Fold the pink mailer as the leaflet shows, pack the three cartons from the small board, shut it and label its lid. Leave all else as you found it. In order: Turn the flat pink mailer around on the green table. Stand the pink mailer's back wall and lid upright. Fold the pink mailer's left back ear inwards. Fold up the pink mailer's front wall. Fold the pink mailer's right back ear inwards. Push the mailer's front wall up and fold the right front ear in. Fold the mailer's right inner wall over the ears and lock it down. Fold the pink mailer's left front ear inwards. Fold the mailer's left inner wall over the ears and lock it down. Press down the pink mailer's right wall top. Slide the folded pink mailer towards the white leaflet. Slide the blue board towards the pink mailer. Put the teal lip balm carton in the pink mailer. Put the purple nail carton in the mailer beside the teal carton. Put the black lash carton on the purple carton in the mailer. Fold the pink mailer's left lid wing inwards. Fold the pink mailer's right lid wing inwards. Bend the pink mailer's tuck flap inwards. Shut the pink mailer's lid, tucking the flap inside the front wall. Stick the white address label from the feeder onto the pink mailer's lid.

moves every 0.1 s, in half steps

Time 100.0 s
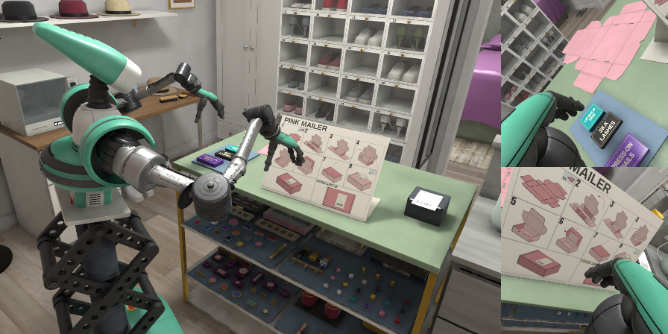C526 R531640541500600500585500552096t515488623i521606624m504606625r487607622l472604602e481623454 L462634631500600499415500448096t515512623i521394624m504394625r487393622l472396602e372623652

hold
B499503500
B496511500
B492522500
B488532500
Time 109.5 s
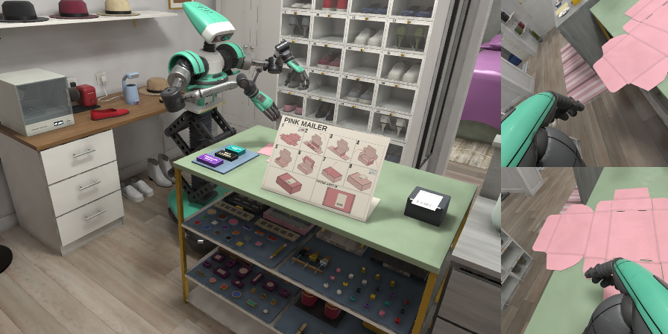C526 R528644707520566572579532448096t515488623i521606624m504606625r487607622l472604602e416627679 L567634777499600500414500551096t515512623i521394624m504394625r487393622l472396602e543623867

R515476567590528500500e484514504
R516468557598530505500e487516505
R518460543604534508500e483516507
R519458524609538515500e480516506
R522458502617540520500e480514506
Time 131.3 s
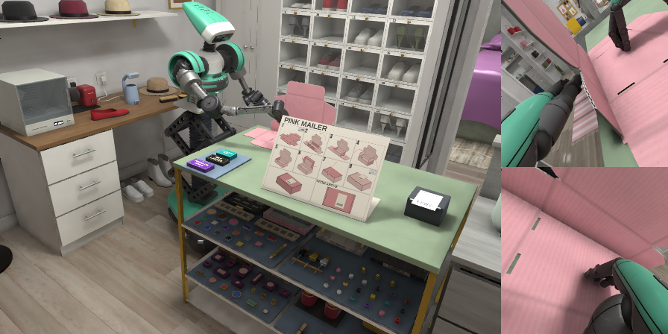C526 R552682689497600495573505568096t515488623i521604625m503610624r487607622l472604602e460642699 L544687752529594481420535549028t556395572i527356597m504346602r483355597l460377585e507676855

Rm503489504 L413518546502496499500t505503502e463506546
Rm503488504 L412516544502494499500e460508539
Rm503487503 L419512536503494501500t503502501
Rm503486503 L434504503503494501500t502502501
L449496468501494502500t497499500
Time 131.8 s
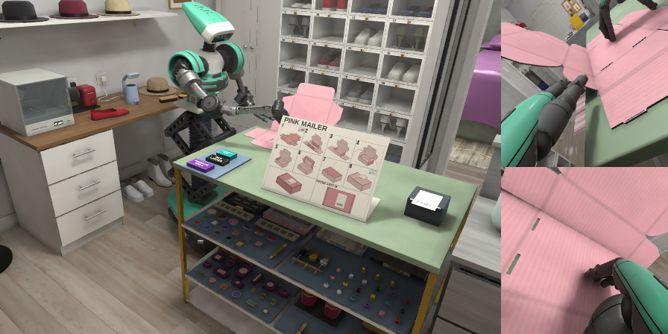C526 R552682689498600495573505568096t515488623i521604625m503610625r487607622l472604602e460642699 L523690761530594483418535546031t560398575i526356597m504346602r483355597l460377585e497678862

Rm503486503 L461492444501494502500t496498500
Rm504485503 L470488434502496499500i501500500
L482488432
Rm504484503 L495490435500500500500e499500430
L515494438t501500500
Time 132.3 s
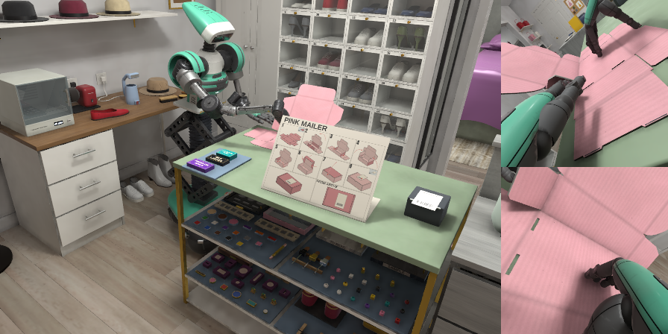C526 R552682689498600495573505568096t515488623i521604625m503609625r487607622l472604602e460642699 L517688748531594485417535543029t556396575i526357597m504346602r483355597l460377585e493681843

Rm504483503 L530496441i502500500
L546498451i501500500m501499499
Rm504483503 L553500463
Rm504482503 L541500479t499500500i499500500m501499498
L515500494m501499499
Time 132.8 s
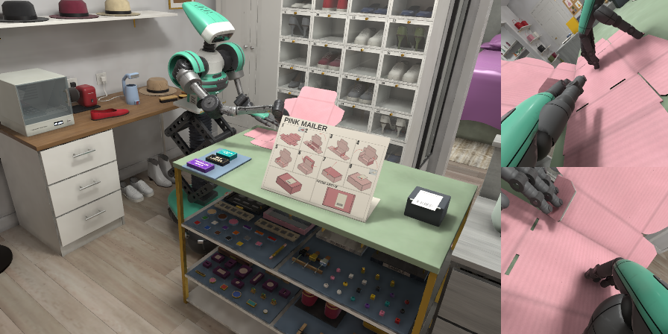C526 R552682689498600495573505568096t515488623i521604625m504609625r487607622l472604602e460642699 L527687735531594485416534543030t557396574i527357597m504346601r483355597l460377585e496680833

Rm503481503 L477496521502500504500m501499498
L446488544505498509500m501501500e483508523
Rm503481503 L433478549506496511500m500503503e478508514
Rm503481503 L436472536506496511500m500501500
L441468517506494511500m499501500
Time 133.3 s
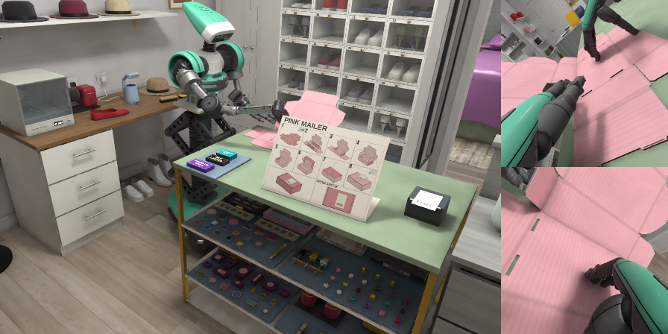C526 R552682689498600495573505568096t515488623i521604625m505604625r487607622l472604602e460642699 L515683744525596487414528542028t556396574i527357597m505350606r483355597l460377585e492681836

Rm502485503 L447462499507490512500m499497496
L449452484507486512500e490486421
Rm502486503 L448446475508484511500e491476410
L467460481506488508500e488482434
Rm501487503
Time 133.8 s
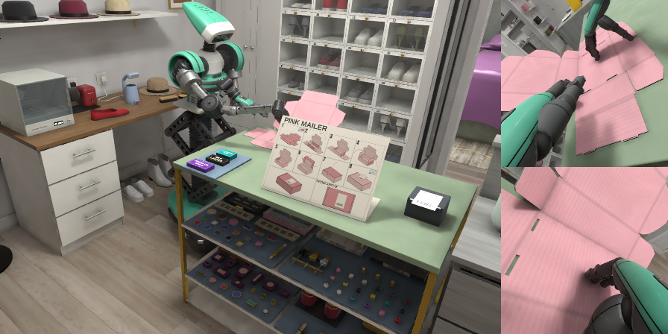C526 R552682689498600495573505568096t515488623i521604625m505605626r487607622l472604602e460642699 L502671742517598494407518533028t556396574i527357597m504350606r483355597l460377585e487678820

L499500498
hold
Rm501488502
Lt511506502i499501501m500496495
Rm501489502 Lt528533515i498505505m500503501r501502502l501500500
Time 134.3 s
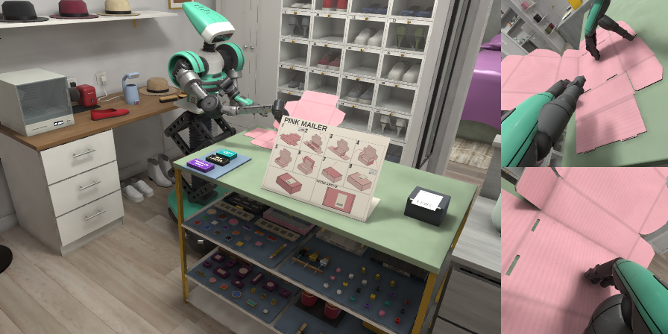C526 R552682689498600495573505568096t515488623i521604625m505605626r487607622l472604602e460642699 L502671742517598494407518533029t558397575i526357597m504350606r483355597l460377585e487678819

Lt525567532i496509508m500511503r502505504l503500501
Lt494595539i496512509m500519506r504511506l507500501
Rm501490502 Lt448603523i497509505m500512499r504511505l508498499
Lt435579503l506498498
Lt452542492i499501500m500503497r501504501
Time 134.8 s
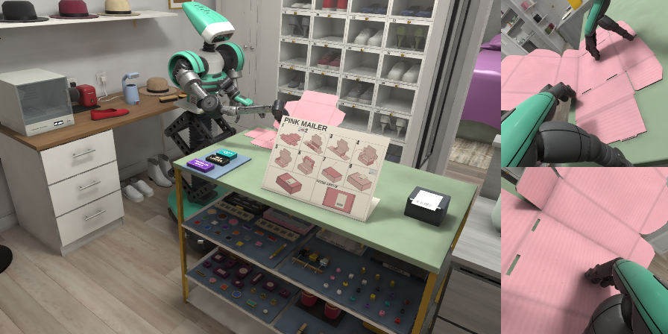C526 R552682689498600495573505568096t515488623i521604625m504605625r487607622l472604602e460642699 L502671742517598494407518533096t538518616i522370607m504367609r487368604l468375584e487678819

Rm501491503 Lt477519490
Lt493507494
L505500493t497501498i500502503m500503503r500503502l502502503
R495524498 L515494456501508502500t499494505i500508507m500508507r500508507l502507507e528482472
R497524499m501491503 L525486414501516502500t499488509i500512510m500512510r500512510l502511511e559460444
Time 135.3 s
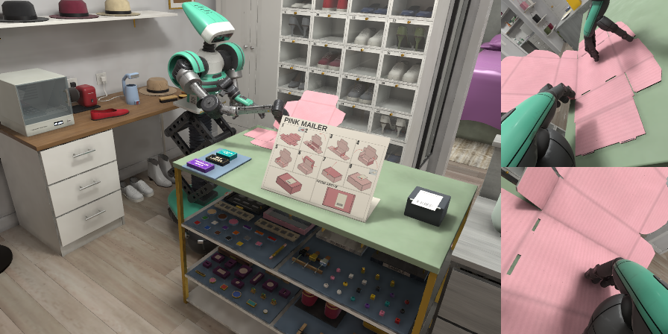C526 R552682689497600495573505568096t515488623i521604625m504605626r487607622l472604602e460642699 L503671739516599494408517535096t515534609i521372609m504372611r487372607l471379588e489677817

R500522500 L533484395501520502500t500489508i500514510m500513509r500512509l501510509e575444436
R500520500m501493502 L532484397499522503500t500492506i500513509m500513509r500513508l500510508e574438443
L529486405499522503500t500495503i500513508m500512508r500512507l500508506e566440454
Rm500496501 L526490416499522503500t500497502i500506503m500505503r500504503e557442463
Rm499497501 L524492426498522501500t500497502i500506503m500506503r500504502l500504502e550444471
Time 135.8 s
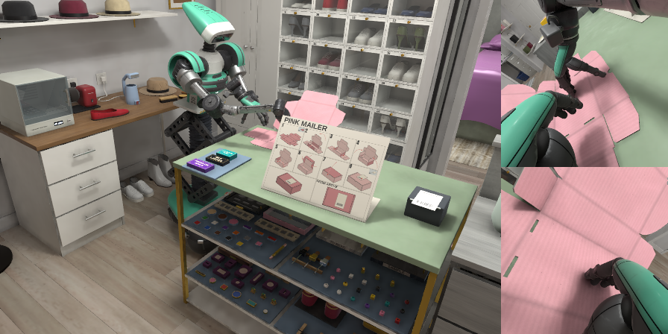C526 R553681690496600494573506568096t515488623i521604625m505602626r487607622l472604602e461641699 L510667714514599493416515552096t515521618i521391623m504390624r487390620l472393601e506662803

Rm499498501 L522494434498522501500t500495503r500503502e548446479
Rm499499501 L519496447499522503500t500494503m500501500e543454487
Rm499499501 L516498458499522503500t500493502i500504502m500504501e537462494
Rm499500501 L513500468499524503500t500499500i500499500m500501500l500498500e535468502
Rm499501501 L509502479499522503500t500497501i500499500m500501500l500499500e534472509
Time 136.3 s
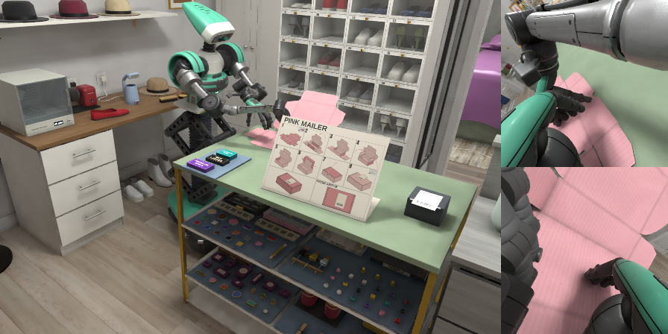C526 R553681690496600494573507568096t515488623i521604625m504603625r487607622l472604602e461641699 L514666702511599491426515566096t515513622i521397625m504394625r488393622l471396602e516650799

L506524490499514503500t500499501i500497499m500499500e533478514
Rm499501501 L505550497l501501501e530484518
Rm499502501 L505564502500502500500e525490516
L505562502e518494513
Rm499503501 L505550502e515496510
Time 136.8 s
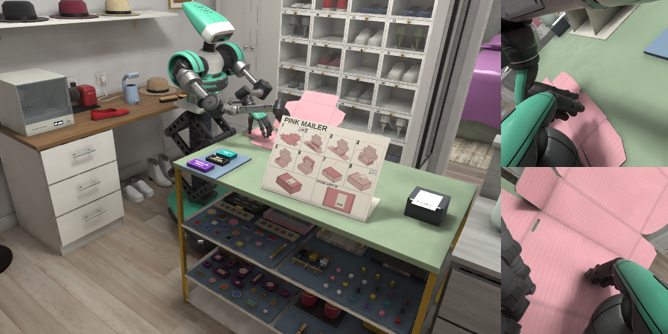C526 R552681690496600494573507569096t515488623i521604625m504604625r487607622l472604602e461641699 L514676701510599490432514572096t515512623i521396625m504394625r488393622l472395602e523646803

L506536503e509496509
Rm499504501 L507522505e507500510
L511512508e508502511
Rm499504501 L513508516
Rm499505501 L519502524
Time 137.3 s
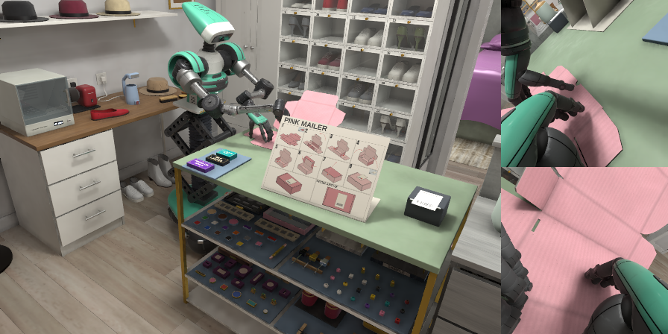C526 R552681690496600494573507568096t515488623i521604625m504604625r487607622l472604602e461641699 L515683703510599490432514572096t515512623i521396625m504394625r488393622l472396602e526646806

L522500533
Rm499505501 L523502544
L524504550
Rm499505500 L528502553
L532504551t499501500
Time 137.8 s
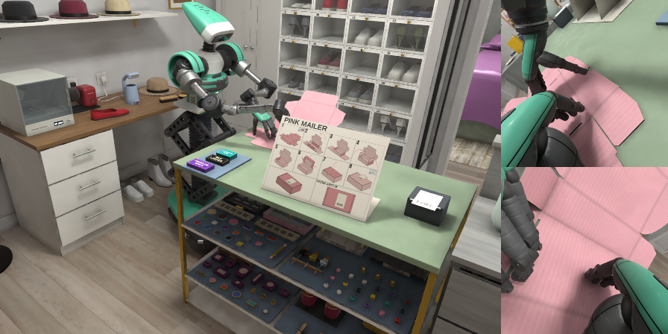C526 R552681689496600494573507568096t515488623i521604625m504605626r487607622l472604602e461641699 L521683715510599490432514572096t516512623i521396625m504394625r488393622l472396602e531648817

Rm499506500 L532504548
L535502545
L537502544
Rm498506500 L539502540
L540502538500500500500
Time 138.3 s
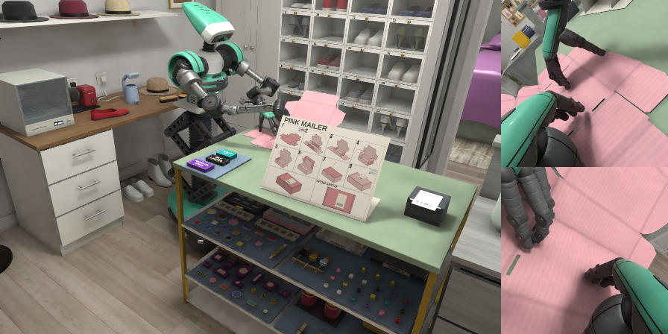C526 R552681689496600494573507568096t515488623i521604625m504606626r487607622l472604602e461641699 L529683727510599490432514572096t516513623i521396625m504394625r488393622l472396602e536649830

L544502536t499499500
L545504533
L548502531
Rm499507499 L549502528
L549502528
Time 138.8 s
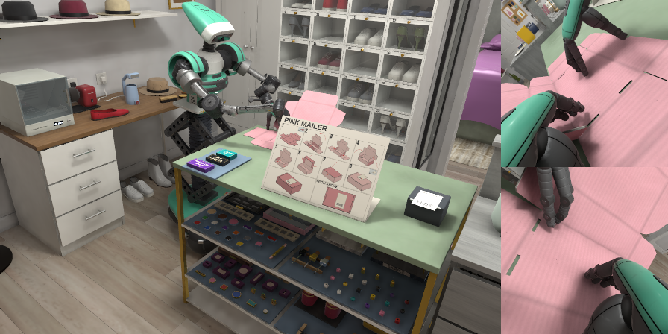C526 R552681689496600494573507569096t515488623i521604625m504606626r487607622l472604602e461641699 L540683736510599490432514572096t515512623i521396625m504394625r488393622l472396602e538647842

L549502528e509484538
L551502527
L553502524
L554502521r499500500
L556502516
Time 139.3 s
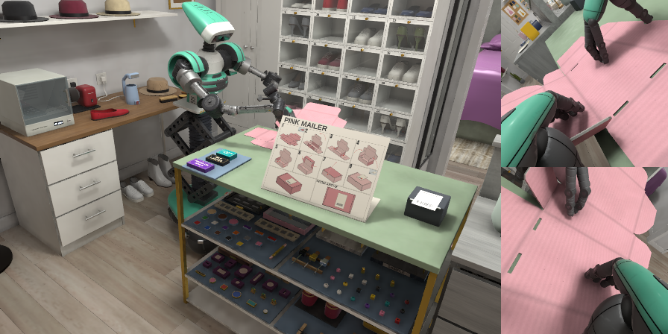C526 R552682689496600494573507568096t515488623i521604625m504608624r487607622l472604602e461641699 L551683742510599490432514572096t515512623i521396625m504394625r488393622l472396602e540644851

Rm499504501 L557502513
L556502511
Rm499503501 L557502510
L561502508
L561502504
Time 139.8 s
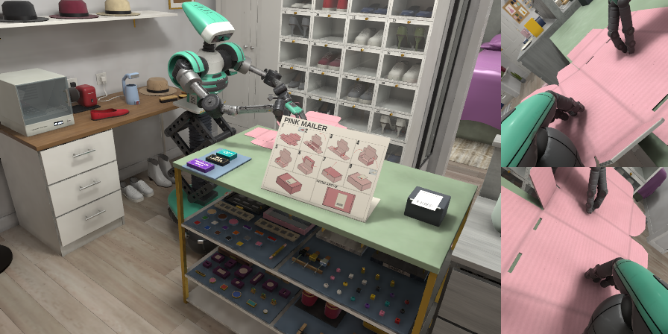C526 R552682690496600494573507568096t515488623i521604625m503610625r487607622l472604602e461641699 L567683746510599490432514572096t515512623i521396625m505394625r487393622l472396602e540641854

Rm499500501 L559502500m499500500e507486496
Rm500496502 L555500498
Rm501492503 L550500496
Rm502489503 L545500495
Rm503487504 L542502494t499497501
